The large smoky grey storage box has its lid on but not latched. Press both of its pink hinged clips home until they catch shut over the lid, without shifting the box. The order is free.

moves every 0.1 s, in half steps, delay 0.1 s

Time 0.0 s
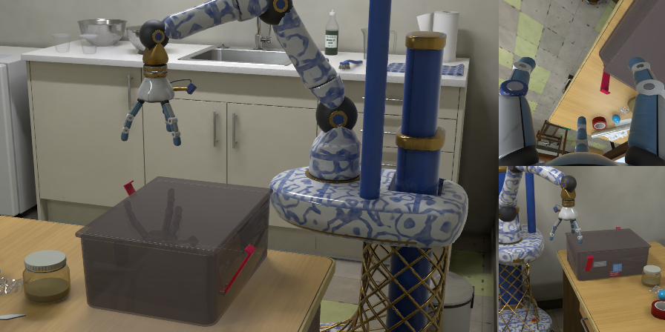C517 R439622717501600499472500404142t500418647i571541647m429541647e512543749

hold
R499502496499502498500
R499504488498504494500
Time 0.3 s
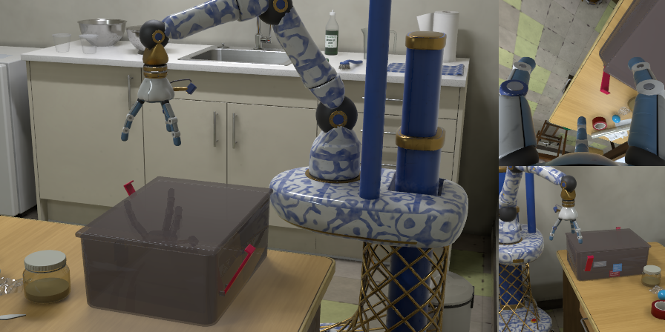C517 R439622717501600499472500404142t500418647i571541647m429541647e512543749

R497510474499506488500
R493516460497510482500
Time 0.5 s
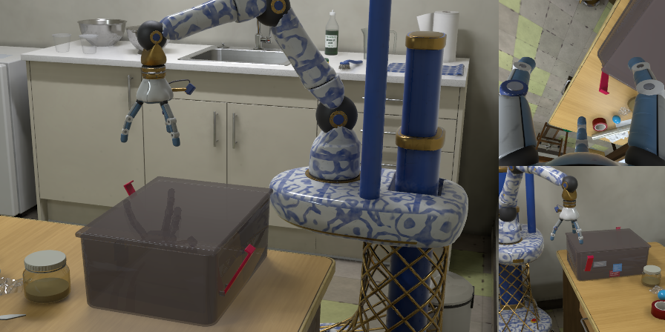C517 R439623715504600499470500404142t500418647i571541647m429541647e510544749

R491520451496514476500
R491520444495516474500
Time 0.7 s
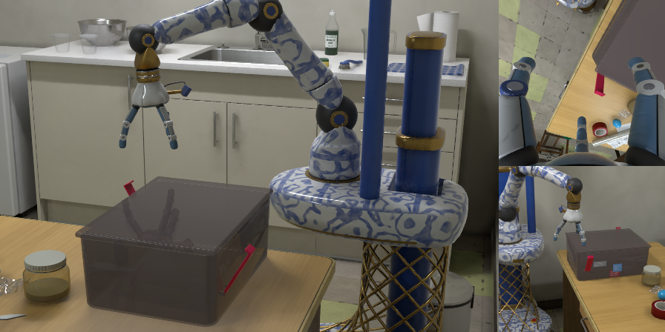C517 R438624710511599498466501406142t500418647i571541647m429541647e506548747

R492522446495516474500
R494526456494514479500
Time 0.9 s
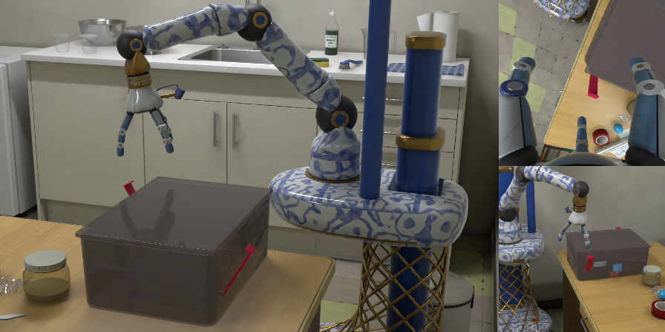C517 R437626704520598495461504408142t500418647i571541647m429541647e499553744

R496526470495510483500
R497518482497508488500
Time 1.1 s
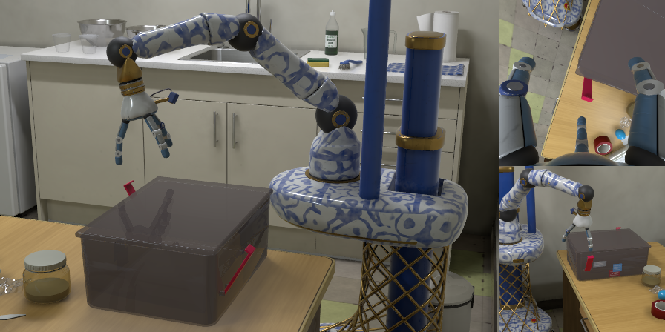C517 R437629700528596492457505410142t500418647i571541647m429541647e493559742

R497512490
hold
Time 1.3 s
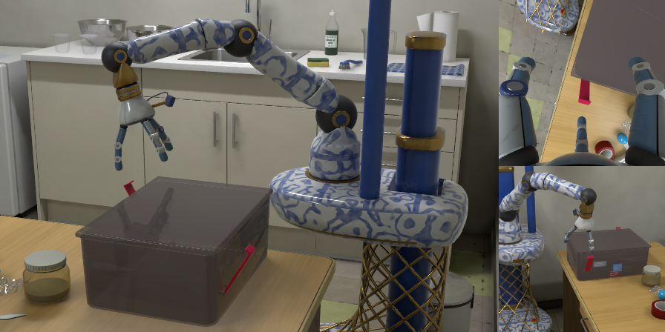C517 R437631698531595491455506411142t500418647i571541647m429541647e490563740

hold
hold
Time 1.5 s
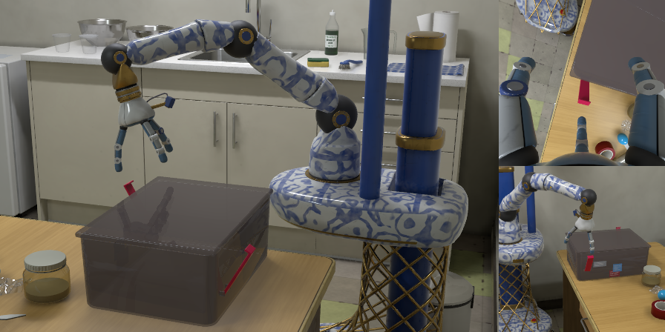C517 R437631698531595491455506411142t500418647i571541647m429541647e490564740

R498512501
R499528498
R499544498499500498500
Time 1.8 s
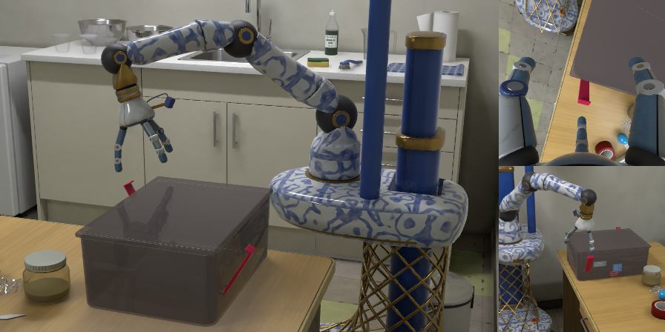C517 R437632698531595491455506411142t500418647i571541647m429541647e490564740

R503552497
R517544493
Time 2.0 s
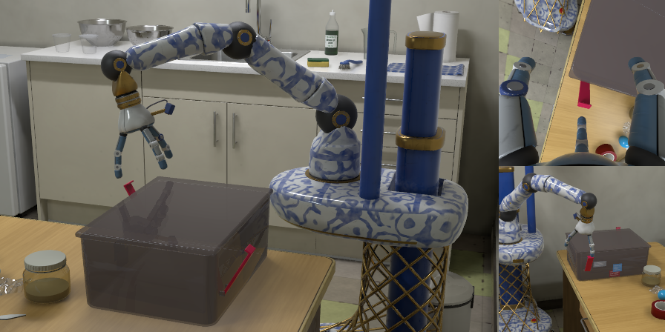C517 R437637698531594491455506411142t500418647i571541647m429541647e489565740

R533526491
R541504489
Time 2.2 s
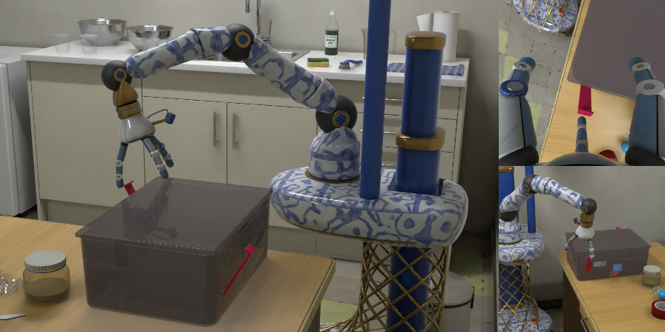C517 R438642697532594491455506411142t500418647i571541647m429541647e489565740

R541492489
R540488487
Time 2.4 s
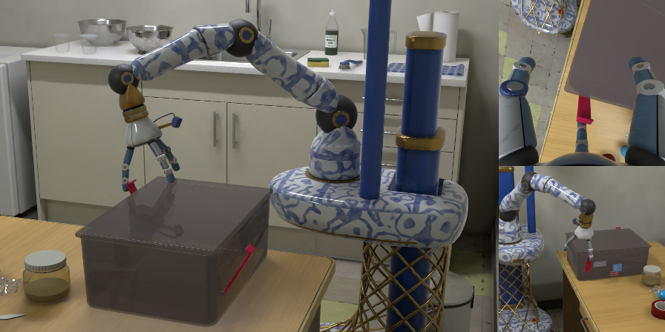C517 R442643696531594491455506411142t500418647i571541647m429541647e491562741

R536490488
R529492492
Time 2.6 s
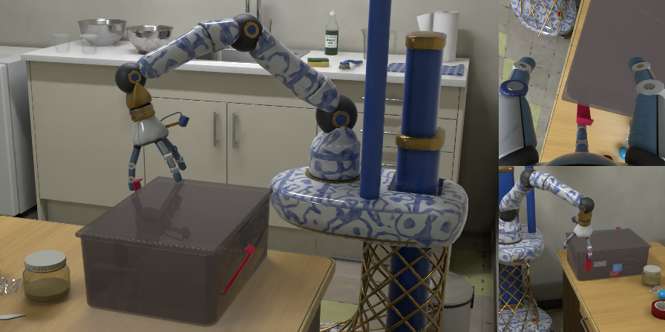C517 R446642695531594490455506411142t500418647i571541647m429541647e494559741

R517494495
R508498498500500500500
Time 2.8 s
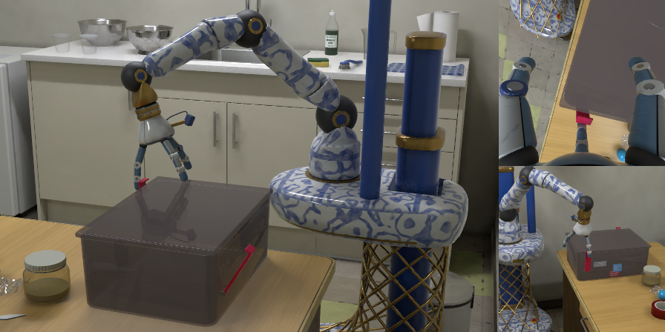C517 R450641694531595490455506411142t500418647i571541647m429541647e496557741

hold
hold
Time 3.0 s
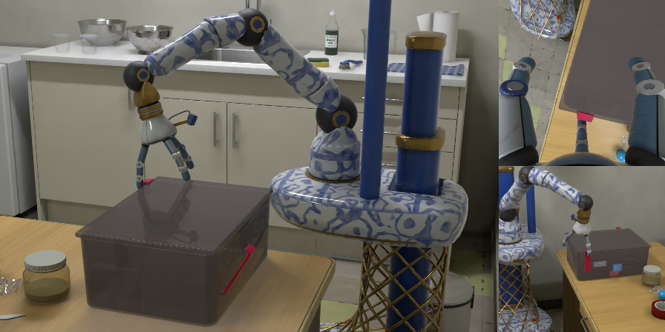C517 R451641693531595490455506411142t500418647i571541647m429541647e497556741

hold
R496484499
R496466495501502504500
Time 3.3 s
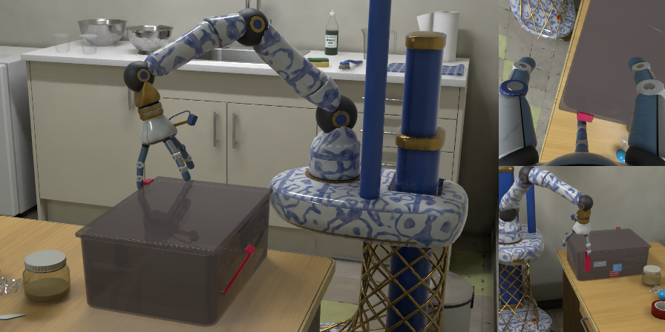C517 R451641693531595490455506411142t500418647i571541647m429541647e497556741

R514456474503506510500
R535458447502510516500
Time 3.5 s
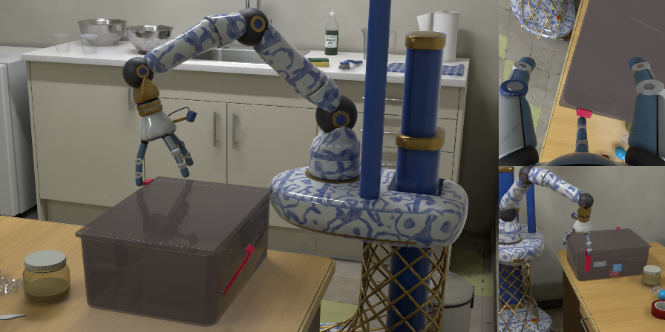C517 R450638693530595491454506411142t500418647i571541647m429541647e498555741

R555472429504514522500
R564486422506516523500
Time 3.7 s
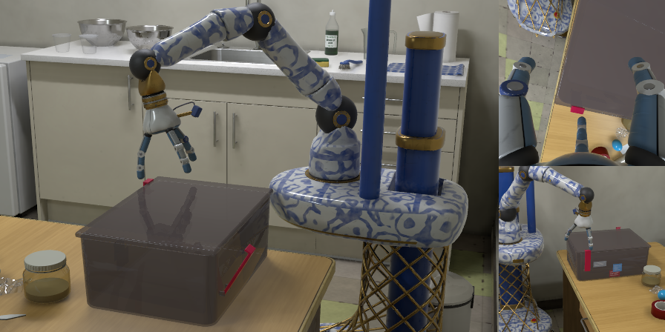C517 R453633687524597491451504413142t500418647i571541647m429541647e502551739

R567494418506516523500
R566496414504516524500
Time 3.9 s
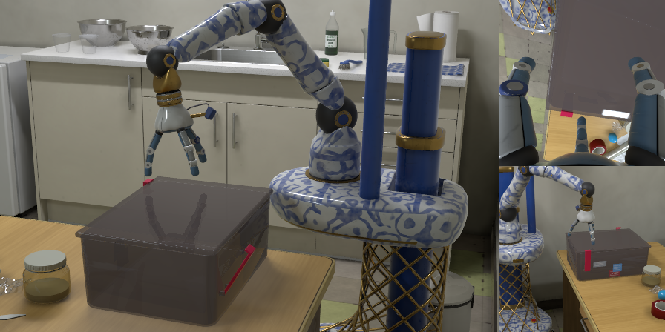C517 R460632679515598492446502416142t500418647i571541647m429541647e509547736

R564498414504514524500
R564500414504514524500
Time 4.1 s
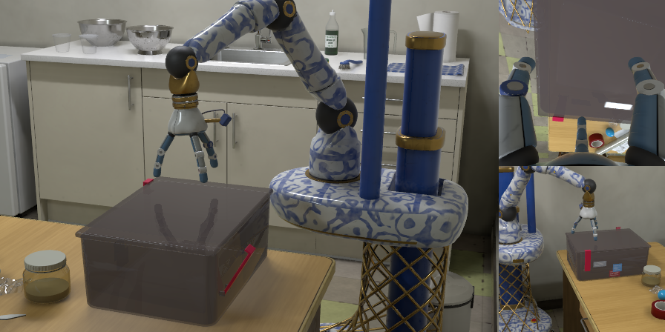C517 R466632670506600494440499420142t500418647i571541647m429541647e515545732

R562502415504516524500
R564502414504516524500
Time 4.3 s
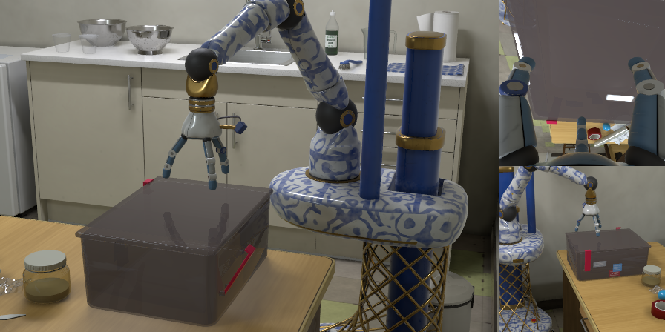C517 R473632661498600496437495423142t500418647i571541647m429541647e519544727

R564502414504516524500
R562504415504516524500
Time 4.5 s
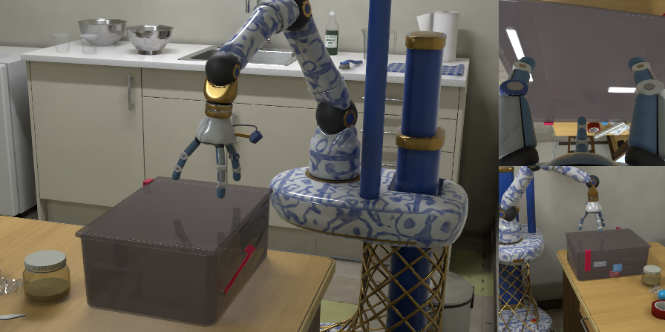C517 R479632652489599498433491427142t500418647i571541647m429541647e523544721

R562504415504514524500
R563504412504514524500
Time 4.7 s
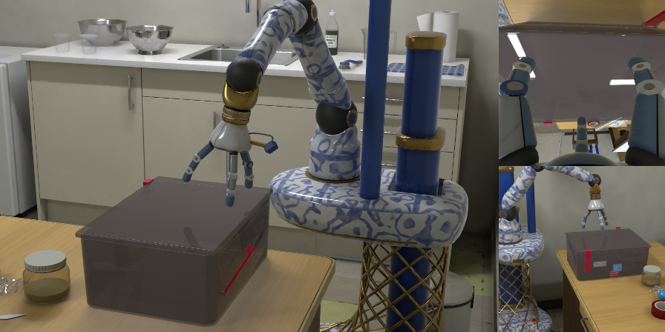C517 R486632643480598501429487431142t500418647i571541647m429541647e526546715

R564506414502516524500
R562508415502516524500
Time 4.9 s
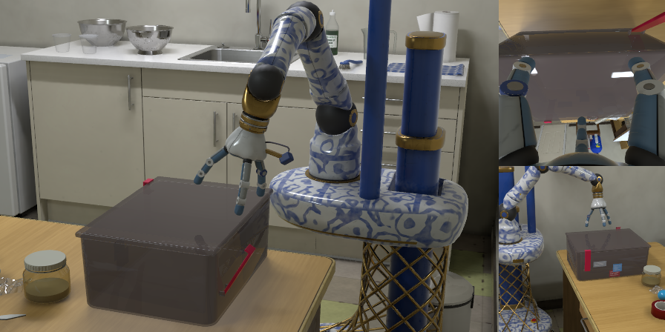C517 R492633634472596505427482434142t500418647i571541647m429541647e529550706

R557508420504514524500
R553508428504512522500
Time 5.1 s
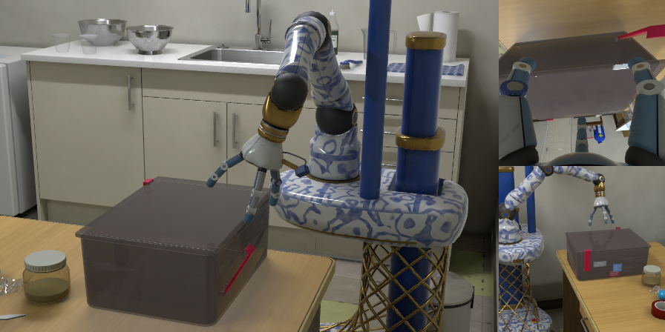C517 R498634624464593508425477438142t500418647i571541647m429541647e534555697

R539508446502510516500
R525506464501506510500
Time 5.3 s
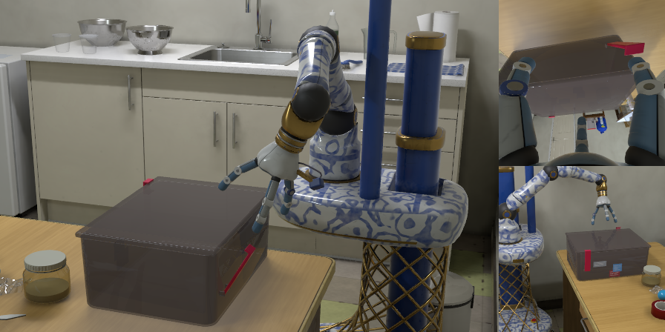C517 R504634616457590512424472441142t500418647i571541647m429541647e538563689

R512504482
R503500495501500502500
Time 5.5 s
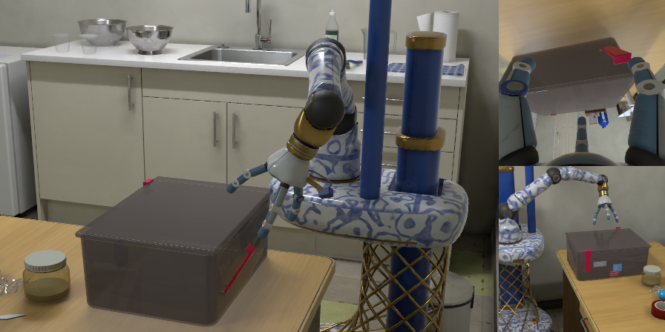C517 R507635612454588514424469443142t500418647i571541647m429541647e541568684

hold
hold
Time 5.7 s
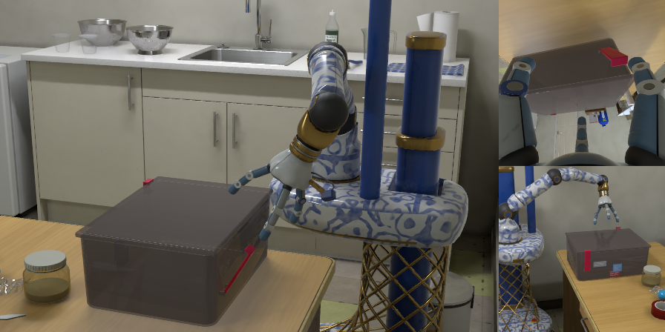C517 R507635612454587514424469443142t500418647i571541647m429541647e542569683

R501512502
R501526504
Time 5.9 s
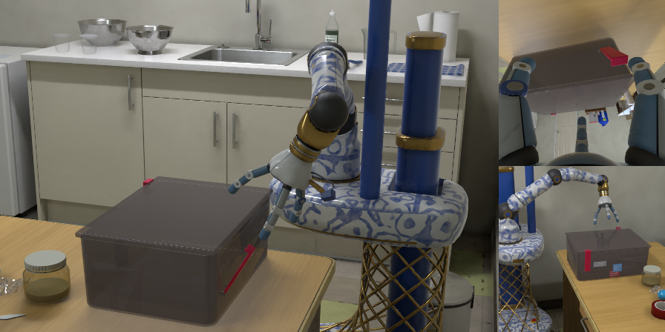C517 R507635611454587514424469443142t500418647i571541647m429541647e542569683

R500542506
R496550507
